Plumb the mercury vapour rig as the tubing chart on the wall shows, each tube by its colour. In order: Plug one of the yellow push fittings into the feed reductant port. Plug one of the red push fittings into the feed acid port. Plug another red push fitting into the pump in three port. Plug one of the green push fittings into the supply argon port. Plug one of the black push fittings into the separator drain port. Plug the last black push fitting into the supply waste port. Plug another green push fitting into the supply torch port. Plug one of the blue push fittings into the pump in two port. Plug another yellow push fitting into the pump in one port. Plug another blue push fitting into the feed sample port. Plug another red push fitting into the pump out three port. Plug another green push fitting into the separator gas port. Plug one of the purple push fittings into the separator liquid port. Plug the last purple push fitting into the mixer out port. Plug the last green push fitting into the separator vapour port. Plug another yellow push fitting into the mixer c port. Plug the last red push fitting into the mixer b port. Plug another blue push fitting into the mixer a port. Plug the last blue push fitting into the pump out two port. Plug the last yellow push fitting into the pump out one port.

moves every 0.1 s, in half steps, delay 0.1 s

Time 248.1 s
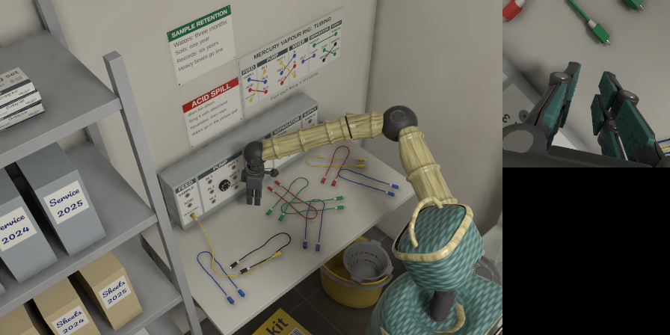C545 R477862573491600501489500401026e596774563

R578506545500462498500e574518521
R578506547500462498500e573516516
R578508547500462498500e569518514
R578508547500462498500e569522512
R576506547500460498500e567522510
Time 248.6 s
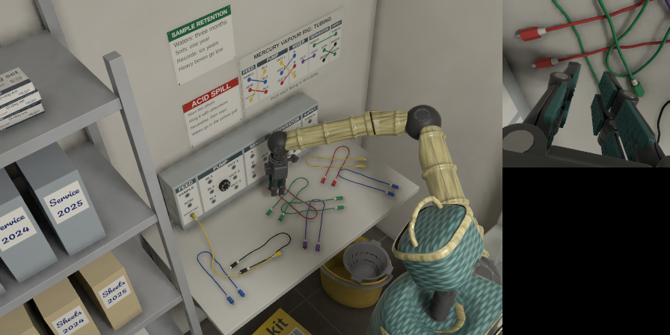C545 R499865585492600498525500403025e617779568

R576506545500460498500e564520508
R575506543500462498500e560518505
R575508543500462498500e560518503
R573508543502462498500e556518501
R570508544502462498500e556518499
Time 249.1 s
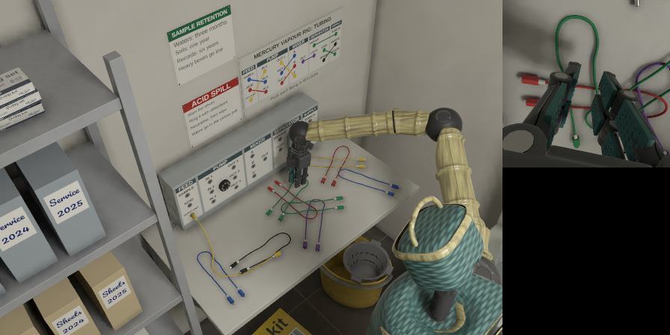C545 R519867597494600496558500419026e635784569

R571506542502462498500e552518499
R571506542500462498500e554518497
R571506540500462498500e551518496
R567508538502464498500e545516496
R557508533502468498500e539512495
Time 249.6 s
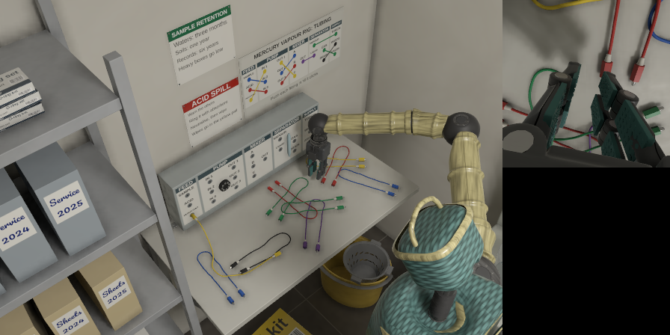C545 R539869608497600495583500444026e650790569

R540510524502476498500e526510496
R525514514500486500500
R511510507500494500500
hold
hold
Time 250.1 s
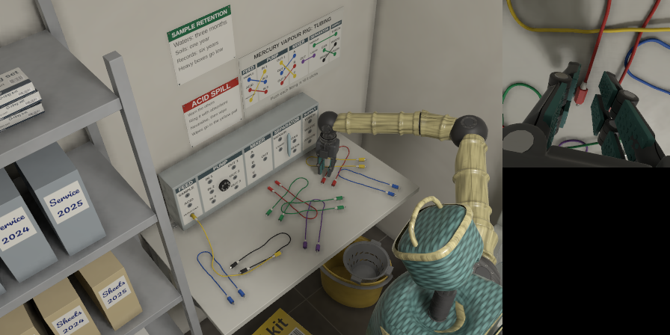C545 R547872613497600495591500458026e657792568

hold
hold
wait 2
R498498498
hold
hold
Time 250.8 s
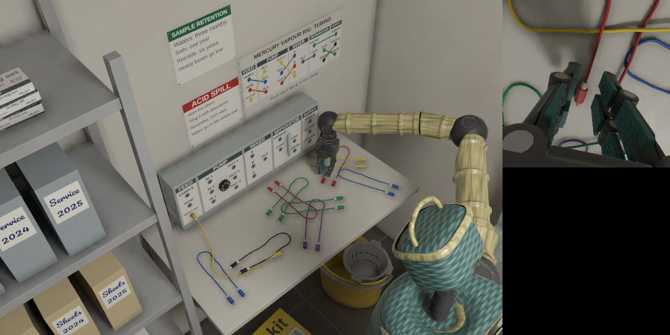C545 R547871613498600495591500458026e656792568

hold
R500516500
R502532504
R502536504500502500500
R500526502
R500514498
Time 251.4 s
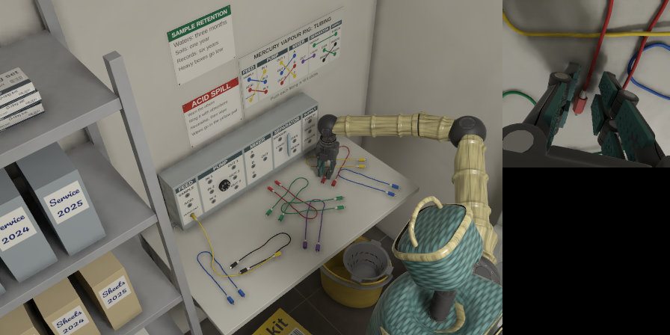C545 R547877614498600495590500457025e656794568

hold
hold
R500500498500500500474
hold
hold
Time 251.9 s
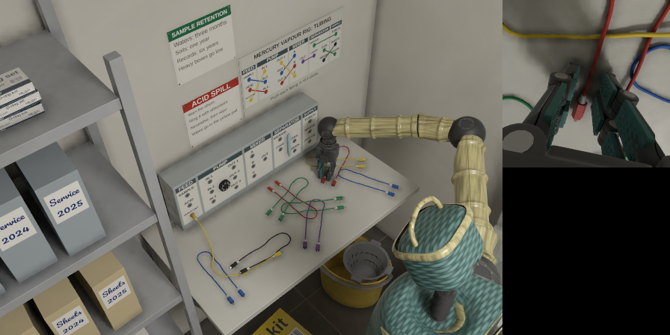C545 R548879614498600495590500457024e656794568

hold
hold
hold
R500474500
R500446500e506488497
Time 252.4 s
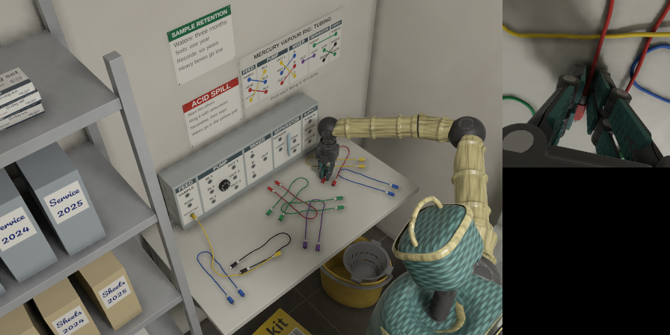C545 R548879614498600495590500457013e656794568

R498416498e507478495
R498402498e505470492
R498392498500500498500e503464490
R500392498e501464490
R500390500e497464492
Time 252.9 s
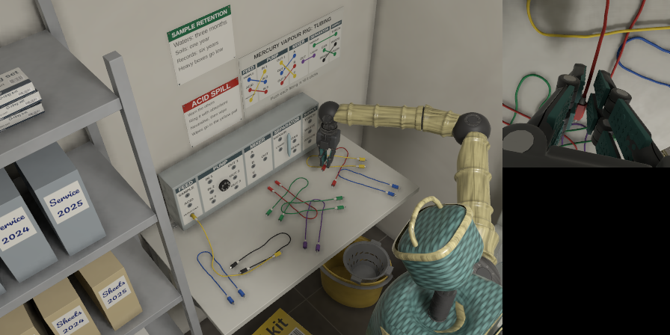C545 R548858614497600496590500457013e658788566

R498392500e495462492
R500394500e493464491
R502392500e495464490
R506392501500504500500e493462489
R510392503500506498500e493462487
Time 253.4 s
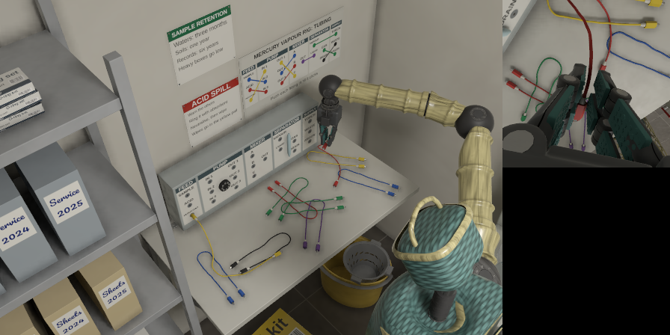C545 R548829614498600495590500457013e657778564

R514396505500506498500e493464487
R516396505500508500500e495464488
R519394508502510500500e495462488
R523394508502512498500e493462485
R523398508500512498500e490450479
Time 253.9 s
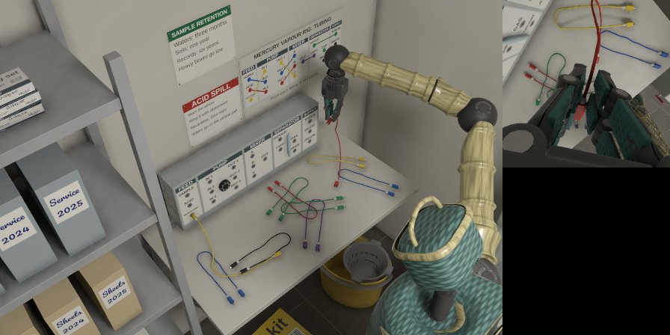C545 R552800616497600496587501450013e656768560

R521398508500512498500e489436471
R523396508500512498500e485422463
R523396508500512498500e480416456
R523394508500512500500e476416452
R523398508502512500500e476430458
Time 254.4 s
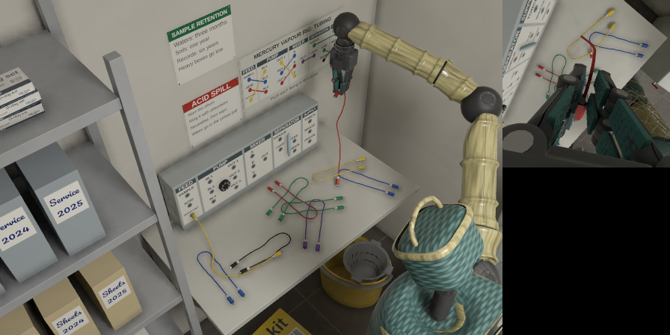C545 R559772619497600495581500441013e652751552

R523404508502510498500e471442465
R519418508500510498500e469448467
R514438505500508498500e472462473
R508458503
R504480500502502500500
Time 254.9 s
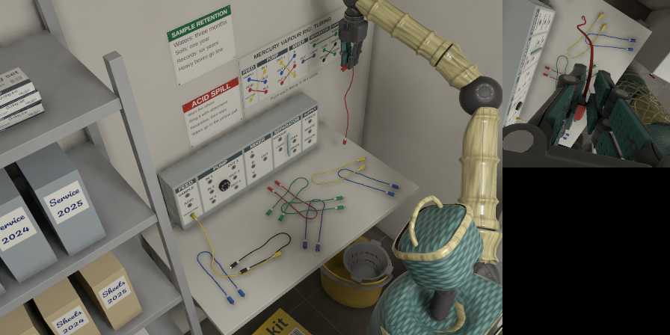C545 R565749621497600496575500434013e645736543

hold
R500500500500500500500
hold
hold
hold
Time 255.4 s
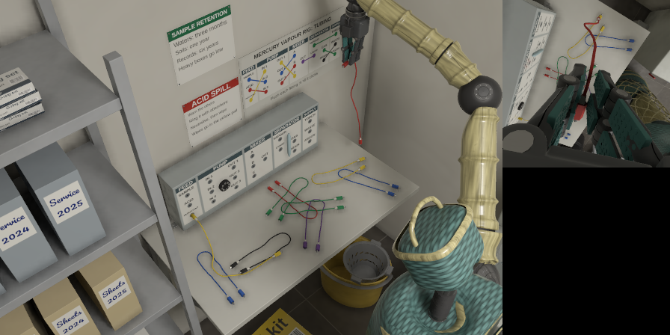C545 R565747621497600496574500433013e644735542

R500498498
hold
hold
hold
hold
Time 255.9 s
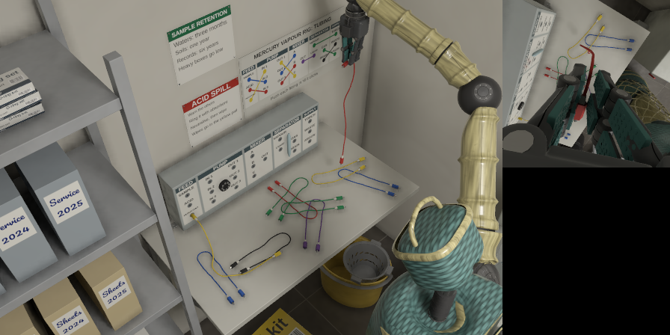C545 R565747621497600496574500433013e644735542

hold
hold
hold
hold
hold
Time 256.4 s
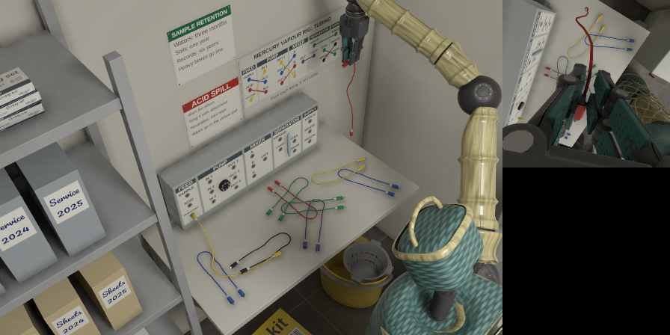C545 R565746621497600496574500433013e644735542

hold
hold
hold
hold
hold
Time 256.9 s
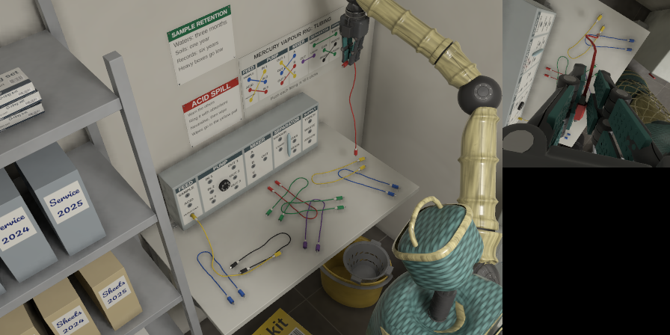C545 R565746621497600496574500433013e644735542

hold
hold
hold
hold
hold
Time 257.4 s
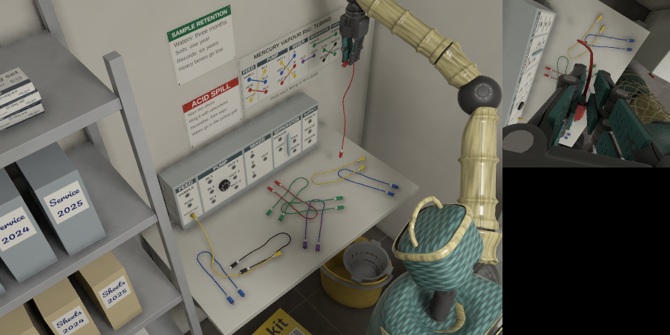C545 R565746621497600496574500433013e644735542

hold
hold
hold
hold
hold
